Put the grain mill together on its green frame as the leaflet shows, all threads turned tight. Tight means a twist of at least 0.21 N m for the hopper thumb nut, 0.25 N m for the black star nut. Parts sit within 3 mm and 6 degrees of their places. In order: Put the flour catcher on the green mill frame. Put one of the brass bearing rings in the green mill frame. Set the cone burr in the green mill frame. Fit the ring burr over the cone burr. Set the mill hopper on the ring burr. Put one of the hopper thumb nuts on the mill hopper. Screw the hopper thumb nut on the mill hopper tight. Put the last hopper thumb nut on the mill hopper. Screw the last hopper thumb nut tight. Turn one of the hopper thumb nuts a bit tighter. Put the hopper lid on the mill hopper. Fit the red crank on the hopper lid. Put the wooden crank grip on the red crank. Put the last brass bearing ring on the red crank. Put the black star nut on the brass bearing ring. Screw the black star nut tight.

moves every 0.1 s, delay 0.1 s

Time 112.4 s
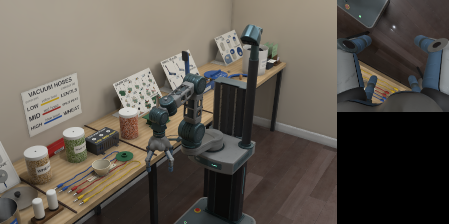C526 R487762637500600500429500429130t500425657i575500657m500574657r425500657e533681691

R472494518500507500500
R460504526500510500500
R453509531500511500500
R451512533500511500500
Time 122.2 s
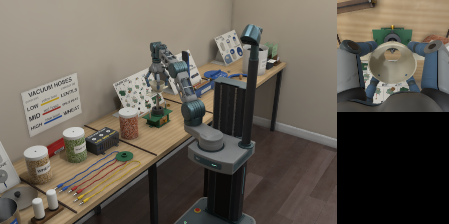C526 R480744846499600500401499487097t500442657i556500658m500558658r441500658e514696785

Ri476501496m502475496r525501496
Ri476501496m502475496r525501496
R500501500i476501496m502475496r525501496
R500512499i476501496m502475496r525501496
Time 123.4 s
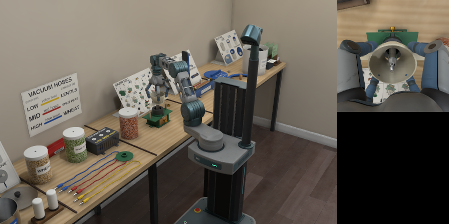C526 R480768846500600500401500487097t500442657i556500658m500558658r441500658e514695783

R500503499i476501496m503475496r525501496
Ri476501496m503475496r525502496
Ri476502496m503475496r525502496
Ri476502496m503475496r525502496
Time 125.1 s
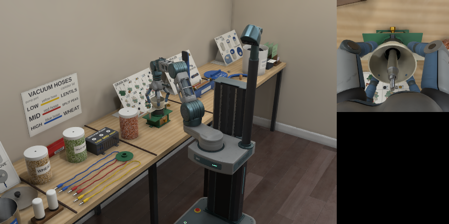C526 R480776846500600500401500487097t500442657i556500658m500558658r441500658e513696784

R501505499i476502496m503475496r525502496
R501504500i476502495m503475496r525502496
R500499500i476502495m503475496r525502496
R500499500i476502495m503475496r525502496
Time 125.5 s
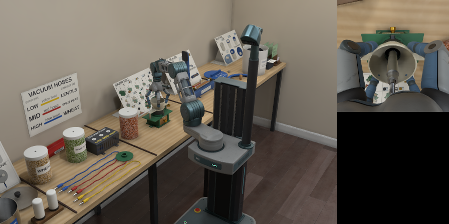C526 R480778846500600500401500487096t500442657i556500657m500558658r441500657e513696785

Ri476502496m503475496r525502496
Ri476502496m503475496r525502496
Ri475502496m503475496r525502496
Ri475502495m503475496r525502496
Rt500514498i478502496m503478496r523502497
Rt500506499i490501499m501490499r510501499
Rt500499500i501500500m500501500r499500500
Rt500497500i503500500m500502500r497500500
Rt500496500i504500500m500504500r496500500
Rt500488500i514500500m500512500r488500500
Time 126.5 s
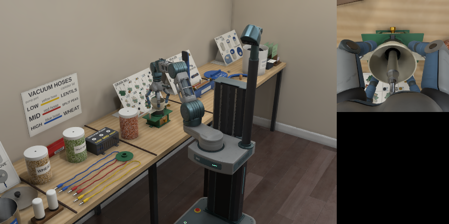C526 R480777846500600500401500487103t500439657i559500657m500561658r438500657e513696785

Rt500485500i517500500m500517500r485500500
Rt500489500i513500500m500512500r490500500
Rt500496500i506500500
Rm500501500
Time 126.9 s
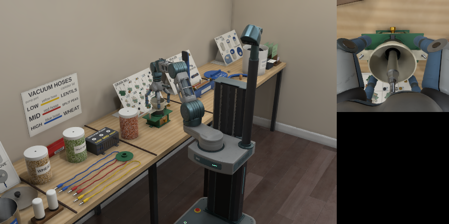C526 R480777846500600500401500487130t500425657i575500658m500575658r425500658e513696785

hold
R500493500
R500482500
R500468500
R501458500t500503500i499500500m500499500r502500500
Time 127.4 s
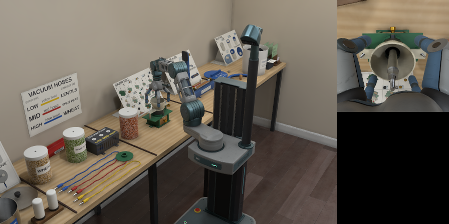C526 R480772846500600500401500487130t500425657i575500658m500575658r425500658e514695784

R505450500t500512500i489500500m500489500r512500500
R511445500t500512500
R527459500t500512500i489500500m500489500r511500500
R547484501500500500500t500512500i489500500m500489500r511500500
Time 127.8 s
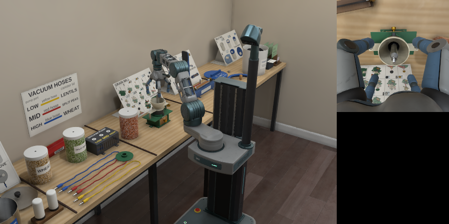C526 R483751846500600500401500487110t500436657i566500658m500566658r435500658e518693782

R560504502t500512500i489500500m500489500r512500500
R562514501t500512500i489500500m500489500r512500500
R560518501t500512500i488500500m500488500r512500500
R558519502t500512500i488500500m500488500r512500500
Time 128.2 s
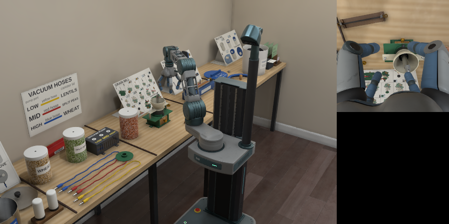C526 R507753847500600500401500488084t500451657i554500658m500554658r448500658e530687778

R544522501t500512500i488500500m500488500r512500500
R524526500500499500500t500511500i487500500m500487500r513500500
R508521500t500505500i487500500m500487500r512500500
R502509500t500504500i494500500m500494500r506500500
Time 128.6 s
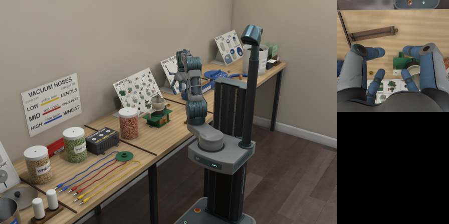C526 R523763848499600500401499487055t500465658i540500658m500540658r462500658e536686777

Rt500501500i497500499m500497499r501500499
Rt500506498i493500497m500493497r507500497
R499500500t500501499i497500499m500497499r503500499
Rt500504499i492500498m500492498r508500498
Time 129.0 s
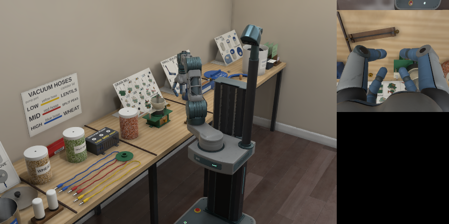C526 R523764848500600500401500487043t500469657i532500657m500532657r469500656e535686777

Rt500506498i488500496m500488496r512500496
Rt500508497i487500495m500487495r513500495 B498500500
Rt500496501i505500502m500505502r494500502 B492500500
Rt500493503 B484500501
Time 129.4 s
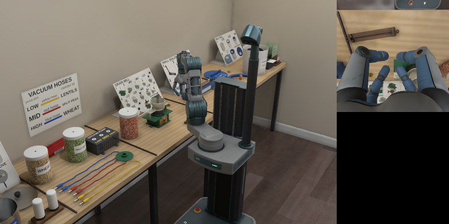C526 R523764848500600500401500487026t500476654i521500653m500521653r480500653e536686779

B477500504
Rr495500502 B470499508
B463499509
B457499509
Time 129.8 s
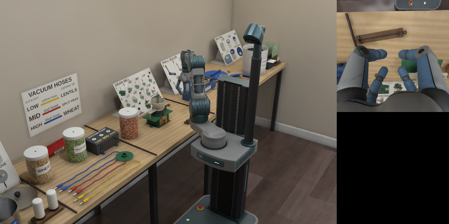C526 R531764857500600500401500488044t500468658i531500657m500531657r469500657e545686789

B452499507
B446498507
B441498507
B438498505
